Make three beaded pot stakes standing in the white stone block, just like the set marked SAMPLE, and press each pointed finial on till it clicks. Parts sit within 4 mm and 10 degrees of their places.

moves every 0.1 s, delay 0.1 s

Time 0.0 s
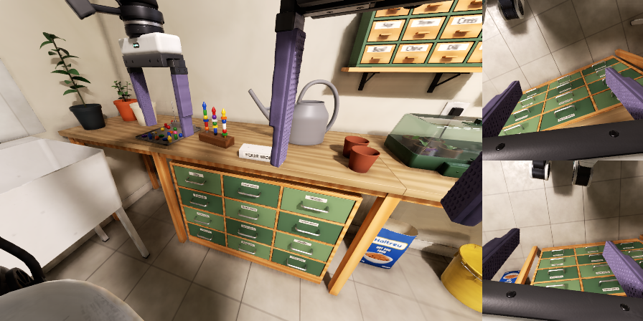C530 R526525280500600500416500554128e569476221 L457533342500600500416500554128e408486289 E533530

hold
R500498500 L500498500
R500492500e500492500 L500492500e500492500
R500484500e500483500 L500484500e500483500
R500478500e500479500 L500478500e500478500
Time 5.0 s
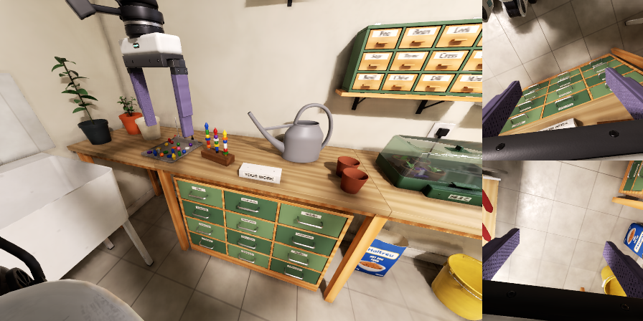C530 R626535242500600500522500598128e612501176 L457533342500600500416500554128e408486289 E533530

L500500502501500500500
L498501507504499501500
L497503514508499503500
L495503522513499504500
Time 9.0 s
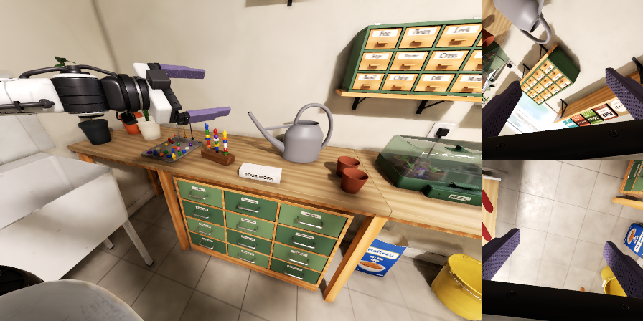C530 R626535242500600500522500598128e612501176 L484514368574504567449439561128e379511271 E533530

L518489480512517497500e493537520
L522492477514518499500e496539525
L527496473515518501500e501536528
L531499468516519503500e506533531
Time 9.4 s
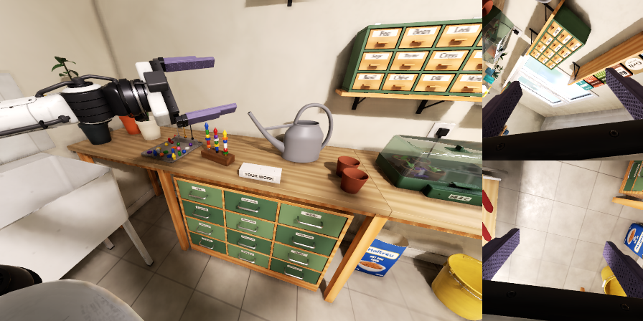C530 R626535242500600500522500598128e612501176 L491510359588490546461429559128e376527279 E533530

L535504464518521505500e511531535
L538509462520521507500e516524538
L539515460521521510500e521517538
L539519459522520512500e525510537
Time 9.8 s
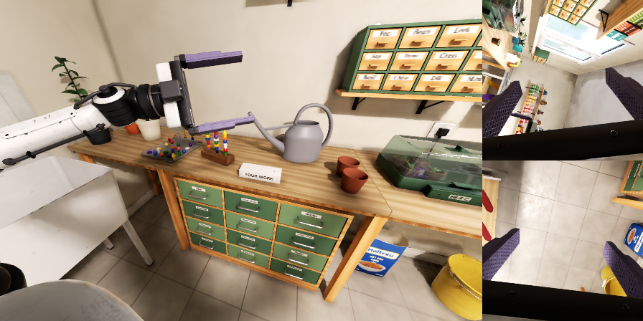C530 R626535242500600500522500598128e612501176 L507511344599489513484412546128e380540294 E533530

Re500500499 L537524460523519514500e528503536
L534529464525518516500e531496533
L532533468527517519500e534486532
L527535477527514520500e534481528
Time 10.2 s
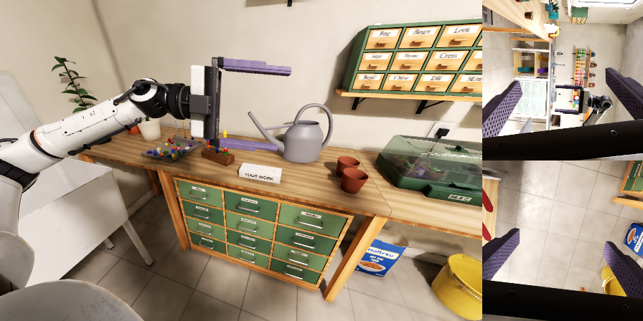C530 R626535242500600500522500598128e612501176 L523522326598511483513402512128e393542310 E533530

L520534486528511521500e532476522
L515533495529508521500e532471517
L511528505529506520500e530469512
L506523514528503520500e528467507
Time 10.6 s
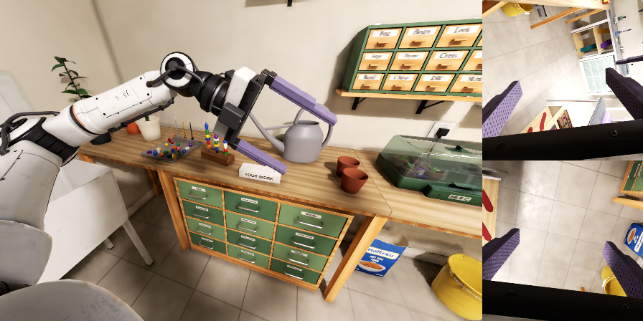C530 R626535242500600500522500598128e612501176 L533537319584550480542416466128e407531321 E533530

L502516520527501519500e526467503
L498509524526499517500e523468499
L496502527525497516500e520469496
L494496527523496514500e518471494
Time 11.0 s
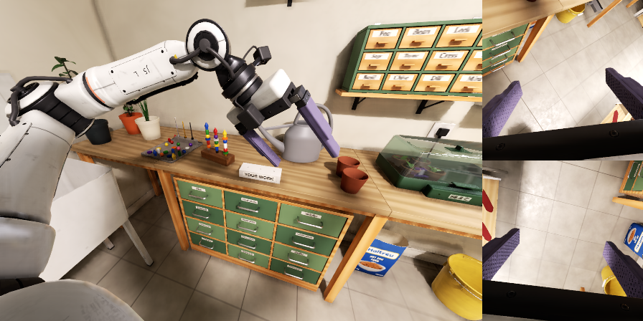C530 R626535242500600500522500598128e612501176 L534545328565576504560452436128e419517322 E533530

L494492525521496512500e515475493
L493490522518496510500e512478492
L493489518514496508500e509482492
L494490515511497506500e507486494
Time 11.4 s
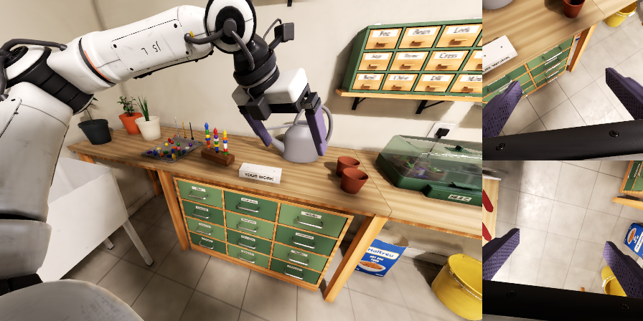C530 R626535242500600500522500598128e612501176 L531542339549581533570486430128e425506319 E533530

L496492510508498504500e505490495
R500500500 L498496505505498502500
hold
L500500501
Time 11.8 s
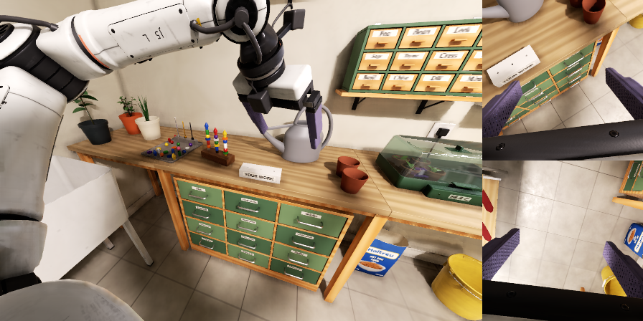C530 R626535242500600500522500598128e612501176 L529538343542579545573500432128e428501317 E533530

hold
hold
hold
B501500503
B503500508
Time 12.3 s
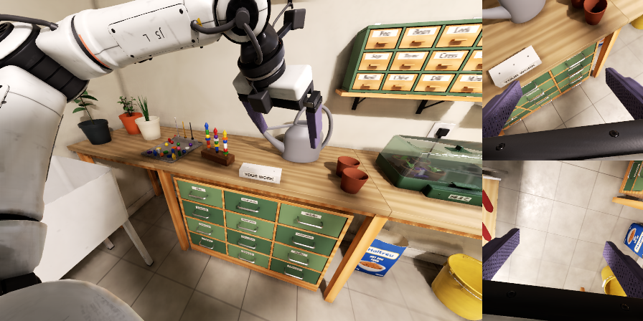C530 R626535242500600500522500598128e612501176 L529538344542579545573500432128e428501317 E533530

B506500515
B509500521
R500500501 B511500526
B513501532
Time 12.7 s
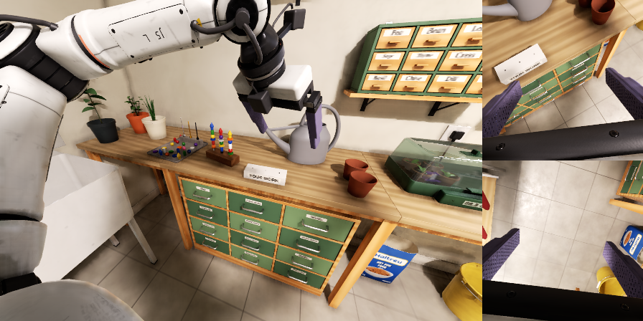C530 R626535242500600500522500598128e612501176 L529538344542579545573500432128e428501317 E533530

L499500500 B515501538
B517501543
R500500501 B519500547
B521501552
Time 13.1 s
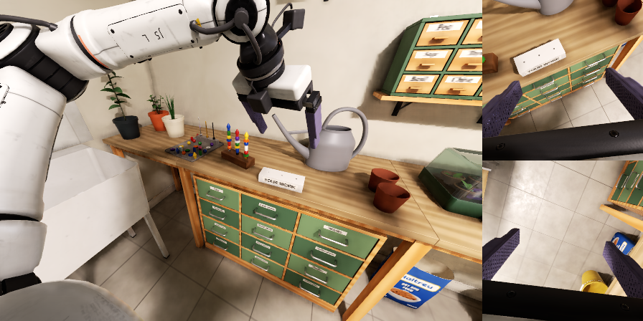C530 R626535242500600500522500598128e612501176 L529538344542579545573500432128e428501317 E533530

B523501557
R499500501 B525501562
B527502566
L499500500 B528502569
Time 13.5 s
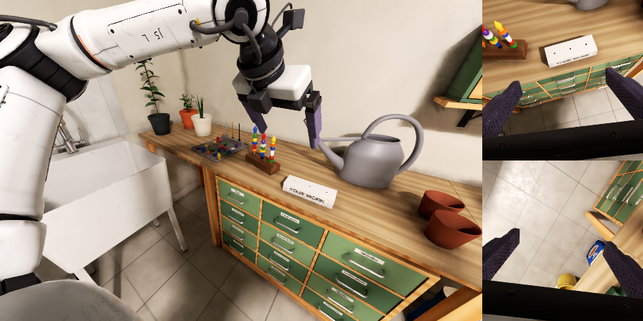C530 R626535242500600500522500598128e612501177 L529538344542579545573500432128e428501317 E533530

B529502572
R500500501 B530502575
B531502578
B532502580
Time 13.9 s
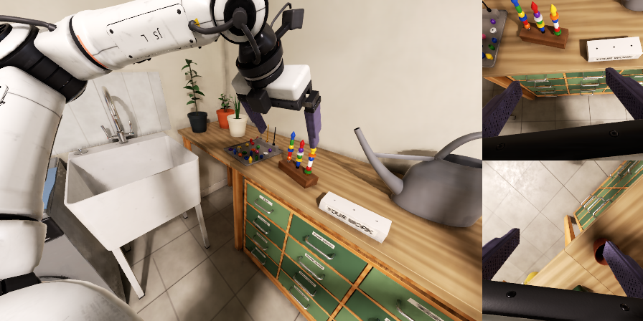C530 R626535243500600500522500598128e612501177 L529538344542579545573500432128e427501317 E533530

B533503581
B533503582
B533503583
B534502584
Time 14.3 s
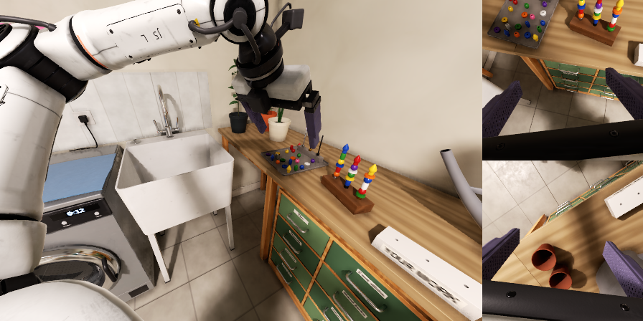C530 R626535243500600500522500598128e612501177 L529538344542579545573500432128e427501317 E533530

B534502584
B533502583
B533503582
L499500500 B533503580
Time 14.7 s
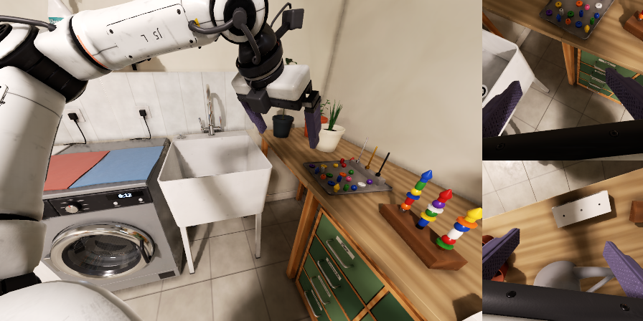C530 R626535243500600500522500598128e612501177 L529538344542579545573500432128e427501317 E533530

B532502579
B530502577
B529502574
B529502571
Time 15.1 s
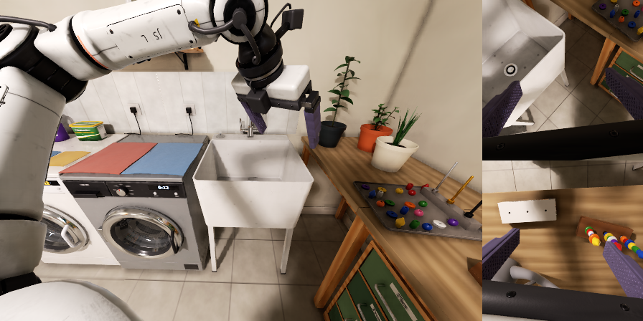C530 R626535243500600500522500598128e612501177 L529538344542579545573500432128e427501317 E533530

B528502568
B526502564
B524501560
R499499499 B522501556
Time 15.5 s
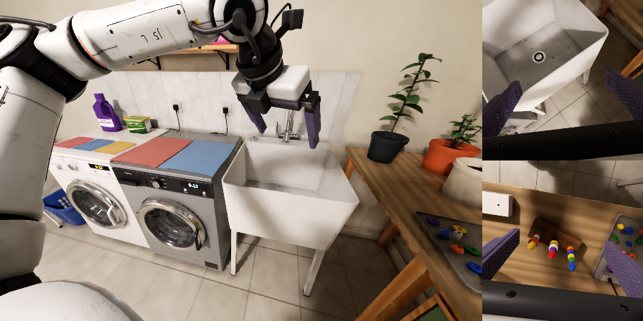C530 R626535243500600499522500598128e612501177 L529538344542579545573500432128e427501317 E533530

R500500499 L501500500 B520501551
L501500500 B519501546
B517500541
R500500499 B514500535
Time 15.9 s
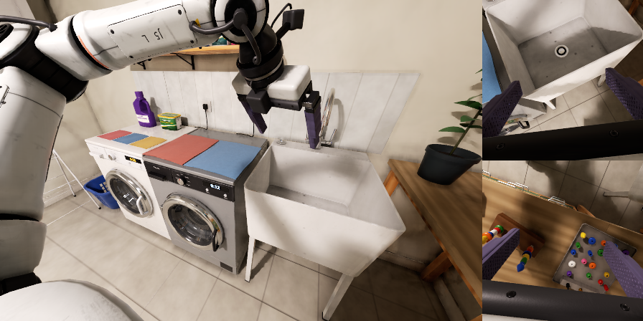C530 R626535242500600500522500598128e612501177 L529538344542579545573500432128e427501317 E533530

B512500530
B510500524
B507500519
L501500499 B505500513
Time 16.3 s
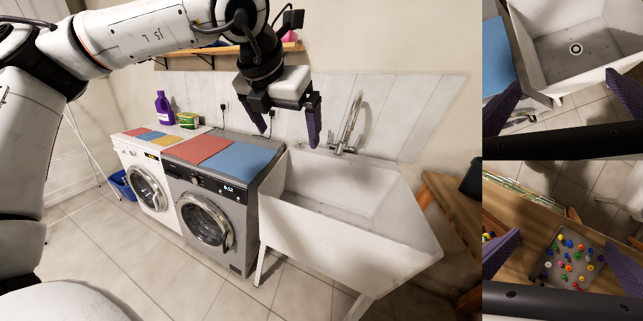C530 R626535242500600500522500598128e612501176 L529538344542579545573500432128e428501317 E533530

R500500498 B503500506
B501500500
B500500494
B501500487
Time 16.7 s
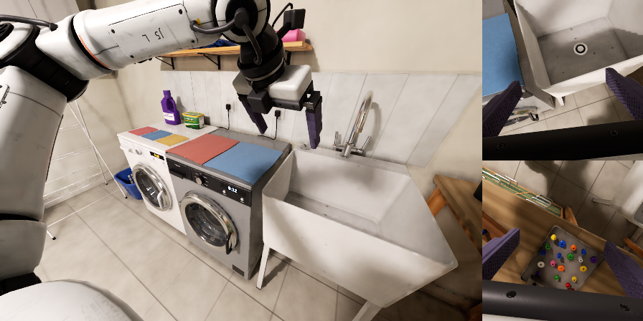C530 R626535242500600500522500598128e612501176 L529538344542579545573500432128e428501317 E533530

B503500480
R501500500500501500500 L501500500 B504500473
B505500466
L501500500 B506500460
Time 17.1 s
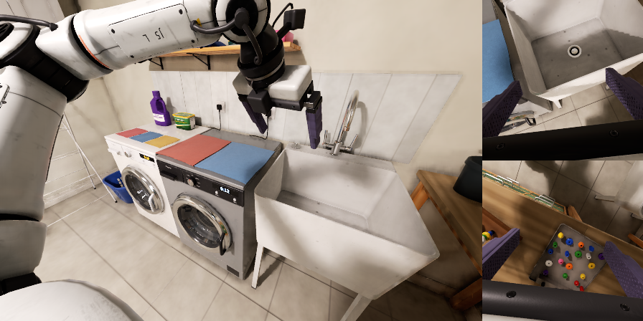C530 R626535242500600500523500597128e612501176 L529538343542579545573500432128e428501317 E533530

R500500499 L501500500 B506500455
B507500449
L500500499500501500500 B508500443
L501500500 B508499439
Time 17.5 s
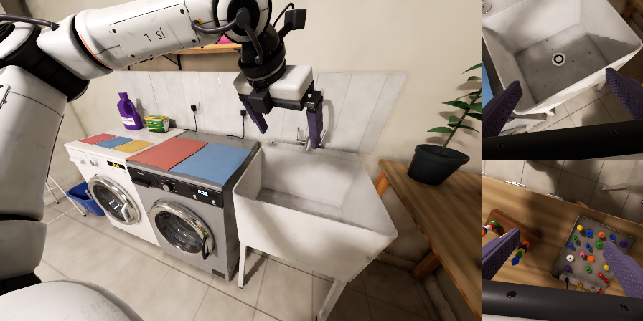C530 R626535242500600500523500597128e612501176 L530538344542579545573500432128e428501317 E533530

B509499435
B510499430
B510500426
B510500424
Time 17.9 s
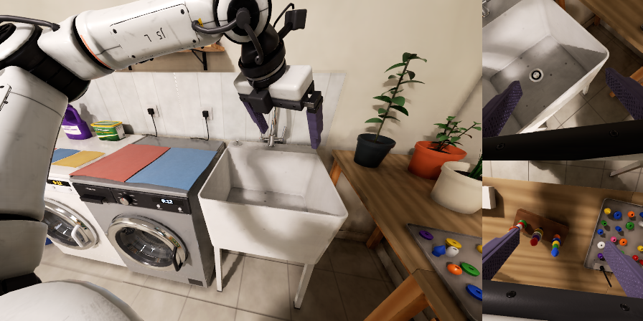C530 R626535242500600500523500597128e612501176 L530538344542579545573500431128e428501317 E533530

R500500499 B510499422
B511499420
L501500499 B511499418
B511499417
